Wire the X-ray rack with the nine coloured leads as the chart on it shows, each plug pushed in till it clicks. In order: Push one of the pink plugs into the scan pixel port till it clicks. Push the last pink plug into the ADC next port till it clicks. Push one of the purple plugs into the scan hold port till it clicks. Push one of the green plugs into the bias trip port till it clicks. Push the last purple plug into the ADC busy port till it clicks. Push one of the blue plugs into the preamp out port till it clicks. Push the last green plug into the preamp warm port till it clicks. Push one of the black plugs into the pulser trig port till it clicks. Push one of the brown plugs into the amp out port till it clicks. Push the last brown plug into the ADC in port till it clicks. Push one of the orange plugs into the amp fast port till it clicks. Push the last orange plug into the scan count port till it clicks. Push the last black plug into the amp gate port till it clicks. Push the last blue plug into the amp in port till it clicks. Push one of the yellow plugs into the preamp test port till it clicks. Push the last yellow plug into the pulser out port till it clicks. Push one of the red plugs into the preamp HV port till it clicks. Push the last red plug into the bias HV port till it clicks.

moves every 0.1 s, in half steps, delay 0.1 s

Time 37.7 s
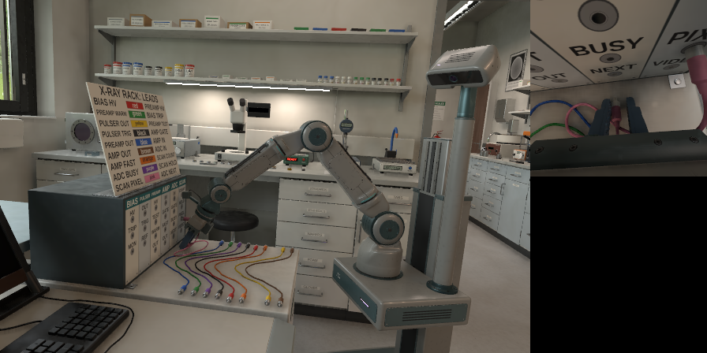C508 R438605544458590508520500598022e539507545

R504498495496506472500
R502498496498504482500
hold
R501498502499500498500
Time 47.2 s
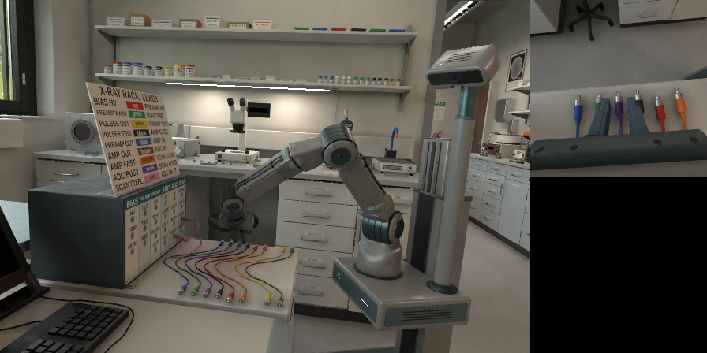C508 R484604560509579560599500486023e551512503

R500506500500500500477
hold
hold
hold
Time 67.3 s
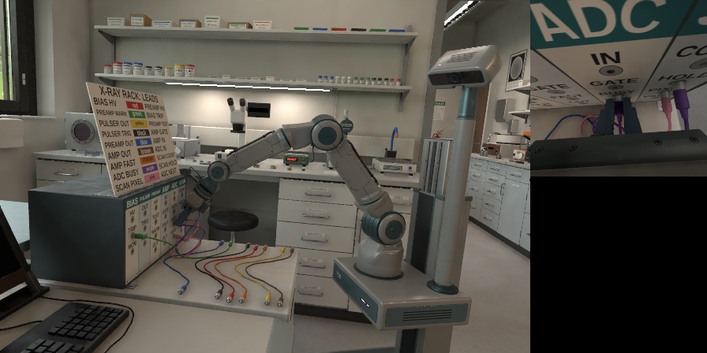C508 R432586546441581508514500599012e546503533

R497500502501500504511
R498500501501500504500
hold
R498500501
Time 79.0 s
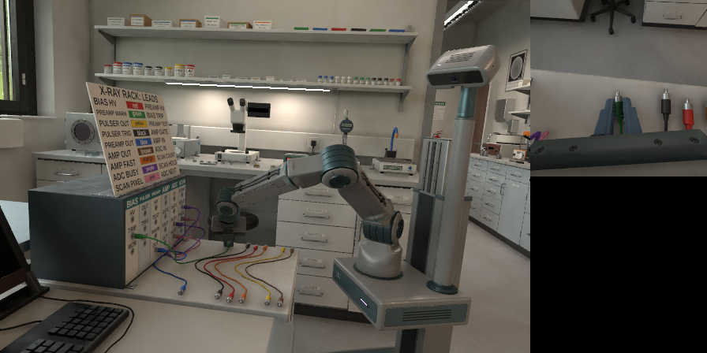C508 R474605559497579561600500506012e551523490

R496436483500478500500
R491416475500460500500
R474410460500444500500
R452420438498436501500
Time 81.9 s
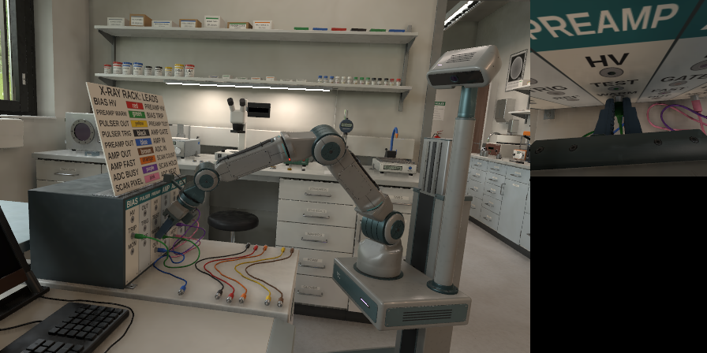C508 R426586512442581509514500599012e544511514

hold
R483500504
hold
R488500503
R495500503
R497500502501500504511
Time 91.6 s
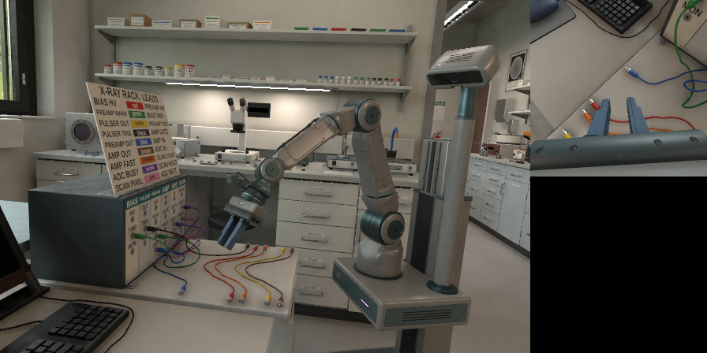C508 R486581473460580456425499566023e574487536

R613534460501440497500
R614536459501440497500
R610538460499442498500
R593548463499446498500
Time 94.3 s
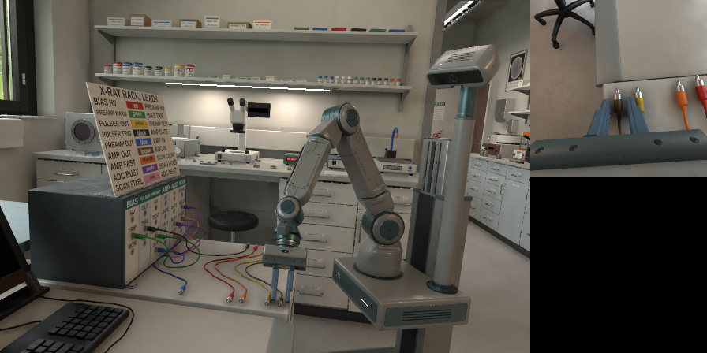C508 R516606460491581442401500515023e559493540

R500500500500500500477
hold
hold
hold
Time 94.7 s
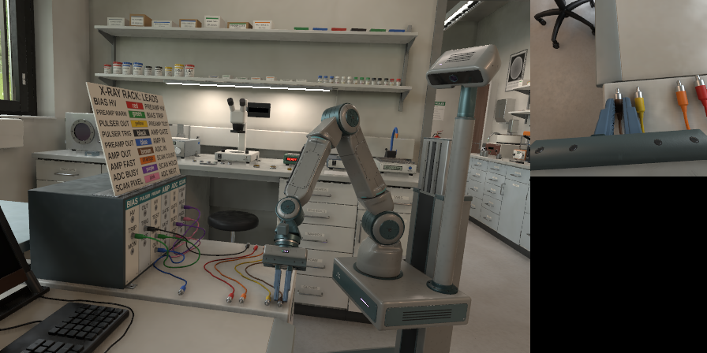C508 R516606460491581442401500515012e559493540

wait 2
R499476506500504500500
R494452516500510500500
R475434535500524500500
R453438552500536500500
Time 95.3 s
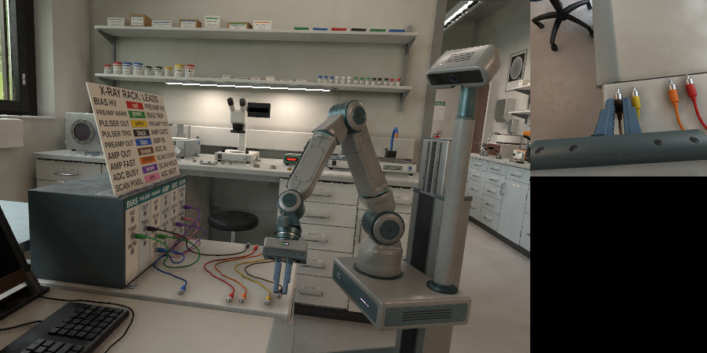C508 R512596464485581443403500526012e568489540

R427446567499546498500
R410458575500550500500
R401466579500550500500
R402470580498552501500
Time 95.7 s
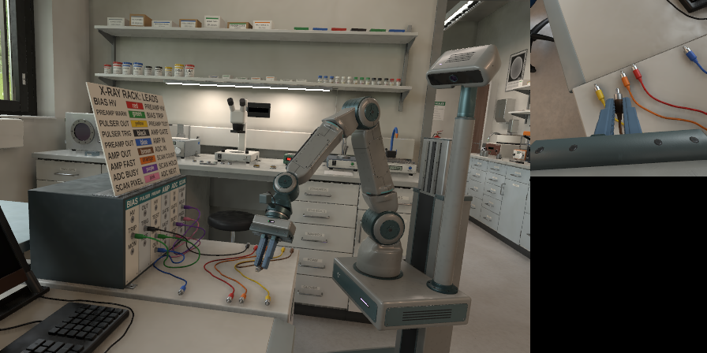C508 R495588480467581451417501556012e575486542

R402470580498552501500
R402470580500552500500
R401470579501552502500
R401470579501552502500
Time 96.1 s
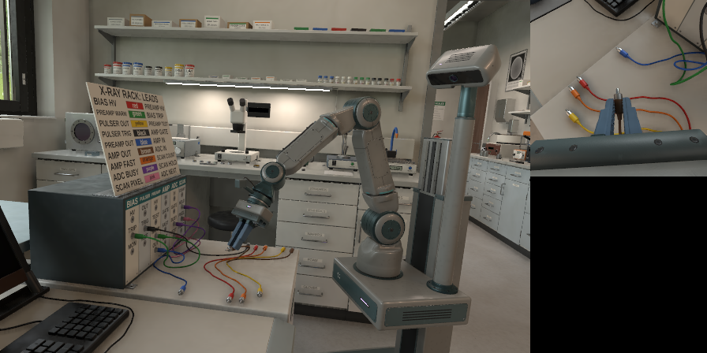C508 R475582496451580465442500582012e574487541

R402472580500552500500
R400474581500552500500
R400484581500552500500
R402498580501552502500
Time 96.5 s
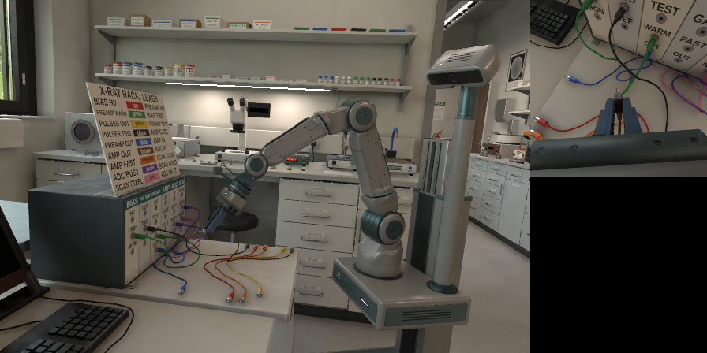C508 R456577512443580484474501597012e569489535

R404526577501554502500
R412552569499552503500e429554431
R426572555498544501500
R441576541500536500500
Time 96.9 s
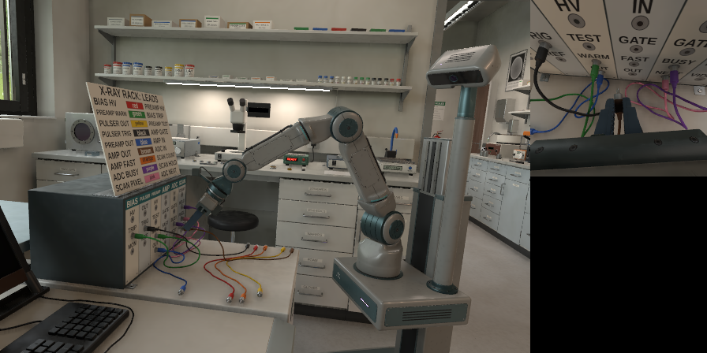C508 R439588526440580504507500600012e555499523

R459568524500522500500
R475556509
R489532505
hold
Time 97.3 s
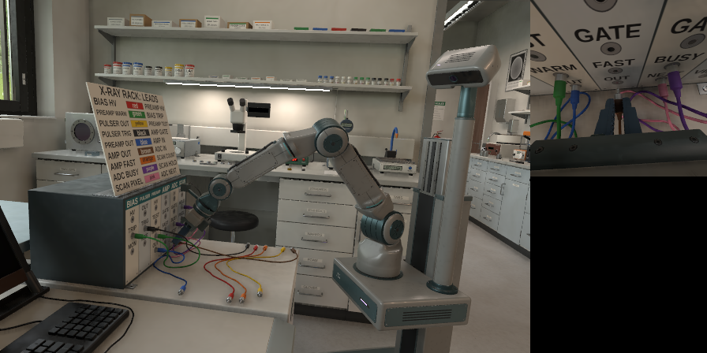C508 R434597528440580508514500599012e547507519

R500502500
hold
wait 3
R503500501
hold
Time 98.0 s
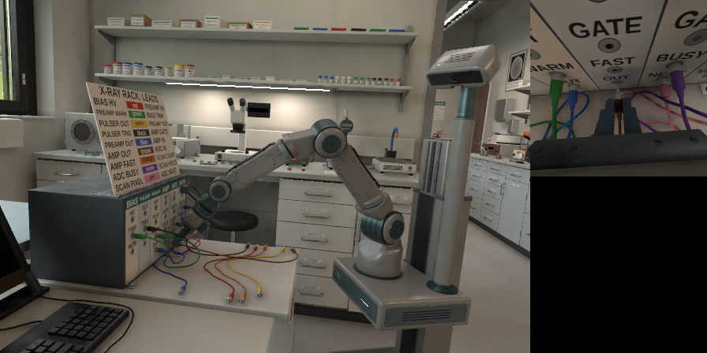C508 R434597528440580508514500599012e547507519

hold
hold
R493498500
R487498502
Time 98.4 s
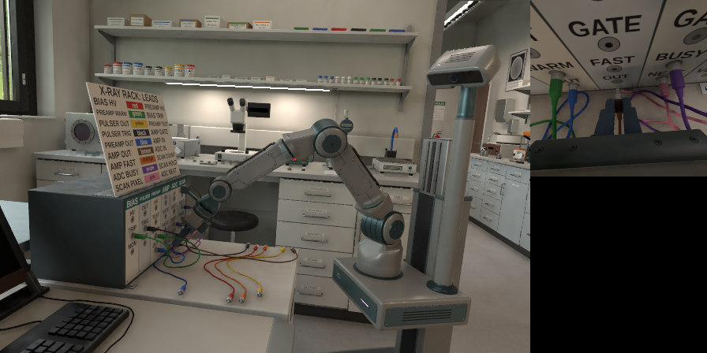C508 R434597528440580508514500599012e547507519

R482498502
R483498504
R482498502
R481500503
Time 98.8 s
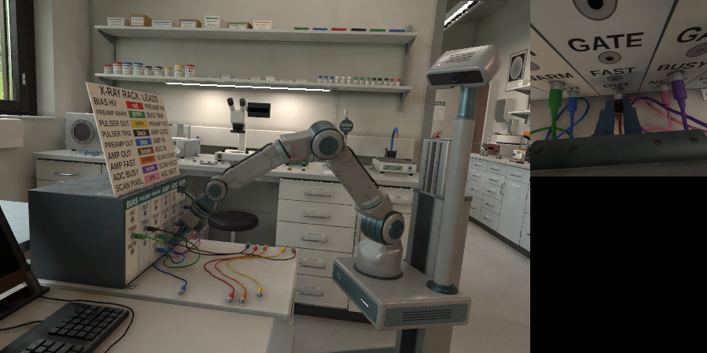C508 R431597529441580508514500599012e544508519

R476500504
R472500504
R473498506
hold
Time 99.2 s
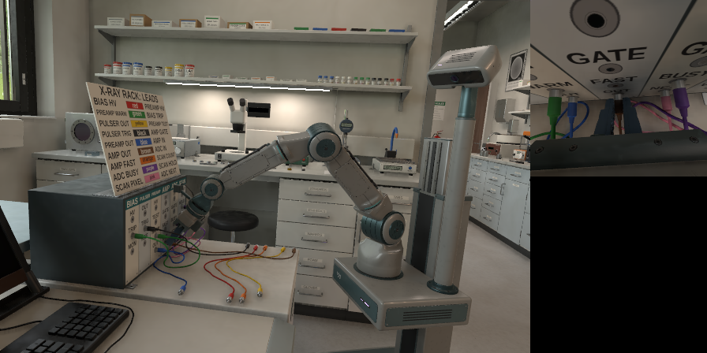C508 R430597529443581508514500599012e542510520

hold
hold
R489500502
R497502502502500506516
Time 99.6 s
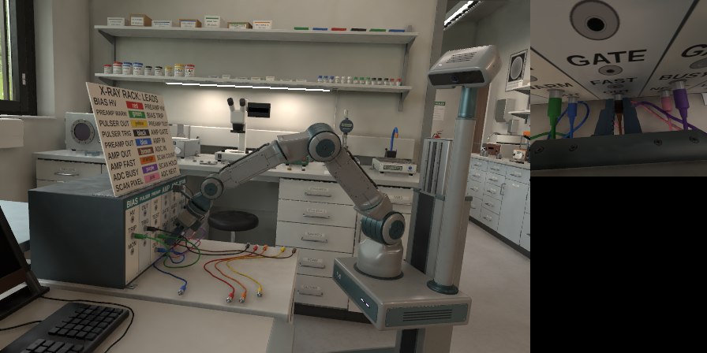C508 R430597529442581508513500599012e543510520

R499502503
hold
R502500496499500503500
R504496495
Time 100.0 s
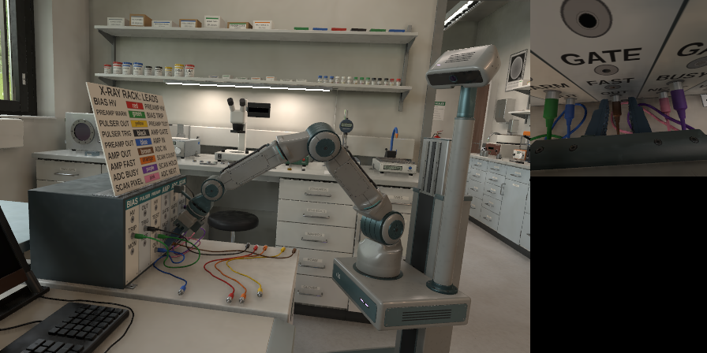C508 R429597529440580508514500599028e543509520

R523480495499502498500
R546458497498506494500
R570440502499522496500
R589438509501540497500
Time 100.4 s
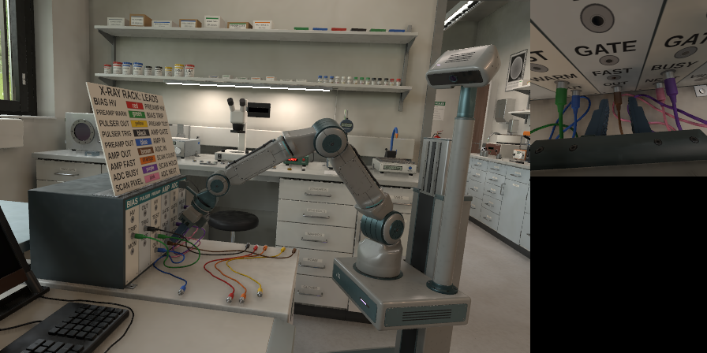C508 R440589529443581513523501597028e551504517

R609456517501552502500
R621478529501556502500
R628498536503558501500
R628506536503558501500e587514417
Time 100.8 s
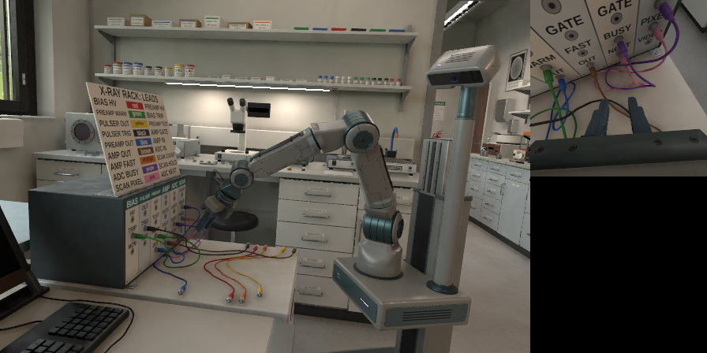C508 R464584534451580533557501582028e570500503

R630512535503558501500
R630512535503558501500
R631512537504558499500
R628512536504558499500
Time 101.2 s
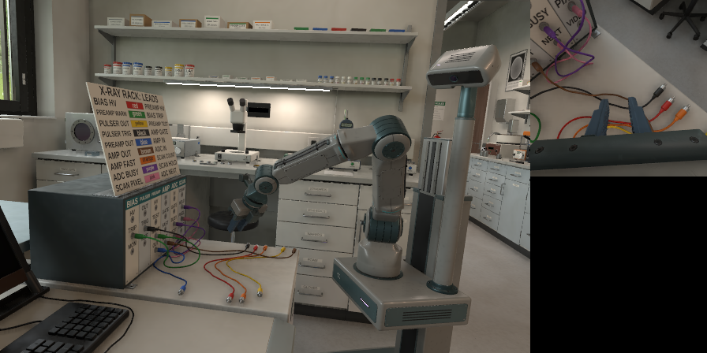C508 R490586540467579551584501554028e586505489

R630514535504558499500
R630514535504558499500
R630514535504558499500
R627516534504556499500
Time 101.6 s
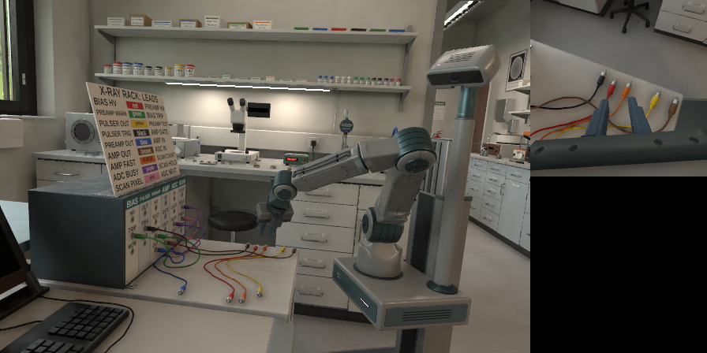C508 R512589546485578560597500523028e597512479

R613528531503552498500
R592540528503546498500
R556550521502530499500
R528550513502514499500
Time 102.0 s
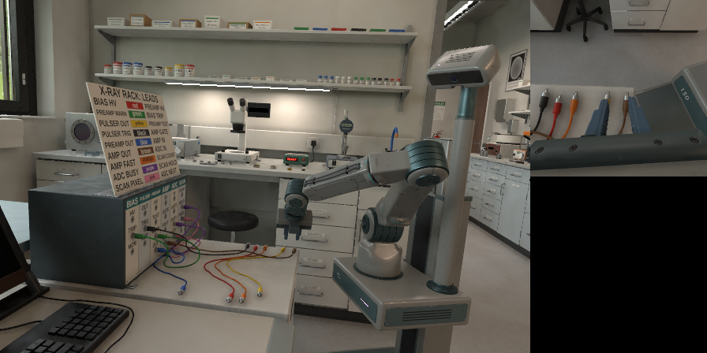C508 R531597551505577563600500493028e600519473

R508534505
R501514502500502500500
hold
hold
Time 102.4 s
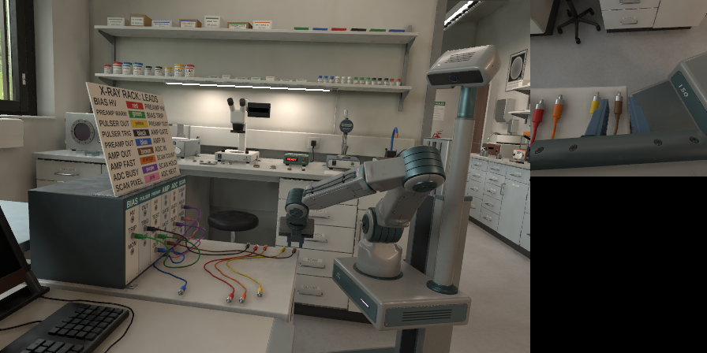C508 R531600552506577563600500491028e598520472

hold
R499508506497500499500
R498518508496500501500
R498524508
R498522504
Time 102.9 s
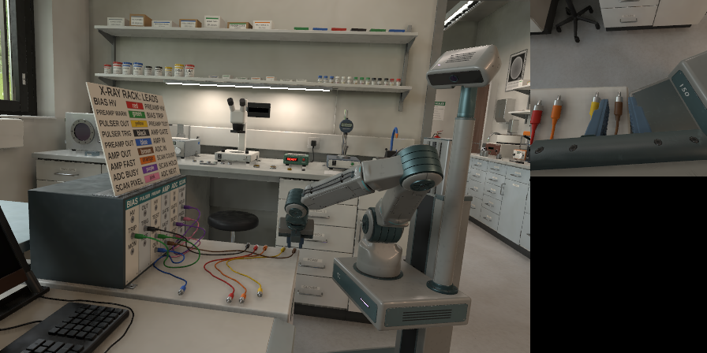C508 R531603553506578562600500491028e595520473

R499516503
R501510502500500500473
hold
hold
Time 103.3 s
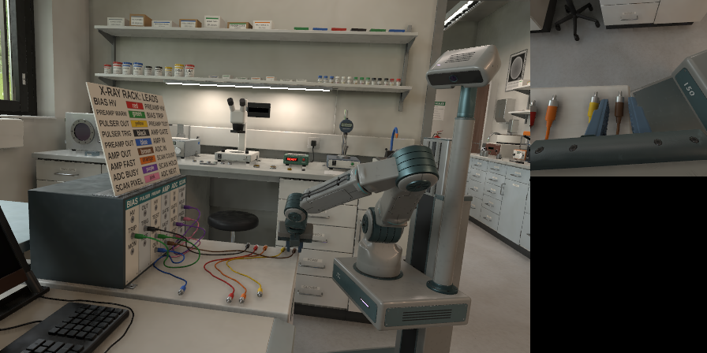C508 R531605553505578562600500491012e594520472

R500500500
R499496498
R497476495499494498500
R491452489499488498500
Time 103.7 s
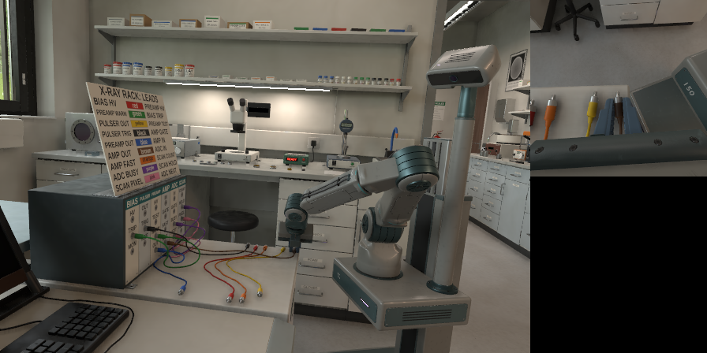C508 R531604553505578562600500492012e595520473

R467432486498474501500
R438426485498460501500
R408430486500450500500
R388440489500446500500
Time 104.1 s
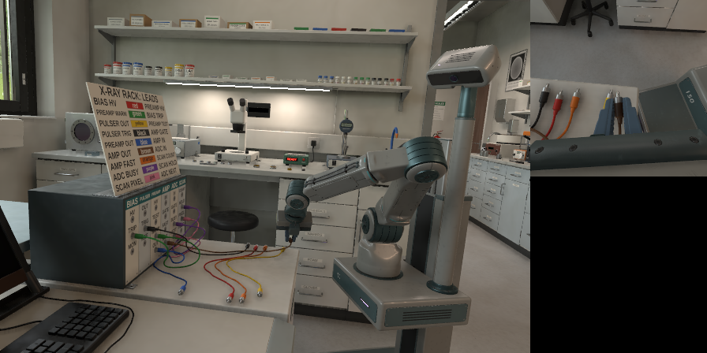C508 R523592550493579560599500512012e600511480

R379446490501444502500
R379448493498442501500
R379450490498442501500
R376450490498442501500
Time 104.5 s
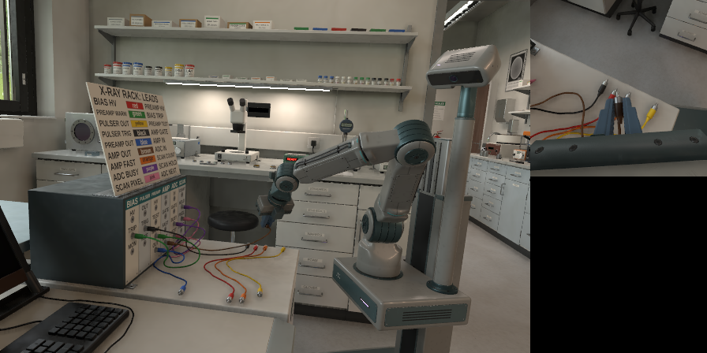C508 R499581549471579553587499549012e593501492

R376448490498444501500
R378448491498444501500
R378448491498442501500
R378448489498442501500
